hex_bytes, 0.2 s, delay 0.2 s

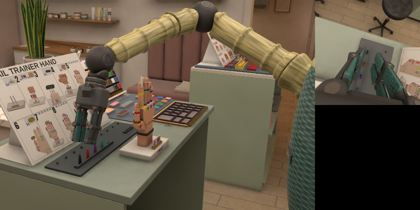R -204 395 919, -16 91 -39, -92 1 39, 28. Camera 481, 1 30 95, 100 -2 0

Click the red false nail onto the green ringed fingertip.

7FF803804800800800BEE
